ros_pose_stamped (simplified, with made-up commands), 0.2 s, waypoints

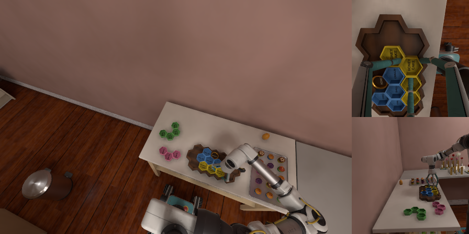R 362 -182 37, -1 1 -100, -87 49 1, 56, tips 0 -34 198, 28 17 199, -32 19 199. Base. Camera 60 15 1089, 48 19 -85, 35 -94 -1
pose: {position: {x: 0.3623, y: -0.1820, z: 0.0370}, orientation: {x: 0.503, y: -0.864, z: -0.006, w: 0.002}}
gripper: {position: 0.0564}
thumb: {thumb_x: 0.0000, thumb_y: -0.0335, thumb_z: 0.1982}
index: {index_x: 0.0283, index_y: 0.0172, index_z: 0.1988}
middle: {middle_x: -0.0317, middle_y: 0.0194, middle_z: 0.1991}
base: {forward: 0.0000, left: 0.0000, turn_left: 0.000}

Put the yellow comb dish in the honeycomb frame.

pose: {position: {x: 0.3623, y: -0.1815, z: 0.0379}, orientation: {x: 0.501, y: -0.866, z: -0.006, w: 0.002}}
gripper: {position: 0.0563}
thumb: {thumb_x: 0.0000, thumb_y: -0.0345, thumb_z: 0.1983}
index: {index_x: 0.0295, index_y: 0.0173, index_z: 0.1989}
middle: {middle_x: -0.0327, middle_y: 0.0197, middle_z: 0.1991}
